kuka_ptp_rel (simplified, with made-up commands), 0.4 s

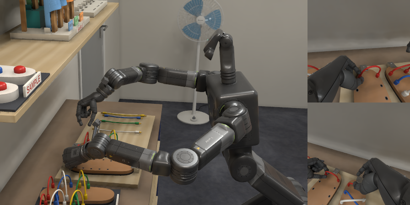R joints 103 13 -81 76 62 -66 85, 649 66 151, 7 46 -88, 99 -15 0, 10, tips 15 29 124, 15 64 125, 7 43 75, -10 41 66, -22 39 59. L joints 80 47 -65 72 96 -47 26, 675 225 60, 1 -64 -77, -100 2 -2, 0, tips 16 -36 124, 16 -55 125, 6 -45 63, -10 -43 56, -22 -42 51. Torso joints 192. Base. Camera 469 1746 911, -6 -93 -37, -100 5 3

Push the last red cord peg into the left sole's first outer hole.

R: PTP_REL {A1 0.01, A2 -0.07, A3 -0.01, A4 -0.08, A5 0.00, A6 0.00, A7 -0.01}
R: GRIP(9.5)
L: PTP_REL {A1 -0.68, A2 0.42, A3 0.36, A4 -0.10, A5 0.48, A6 0.14, A7 -0.94}
L: GRIP(0.3)
L: SET_thumb({thumb_x 0.0, thumb_y -1.1, thumb_z -1.1})
L: SET_index({index_x 0.0, index_y 2.4, index_z -1.2})
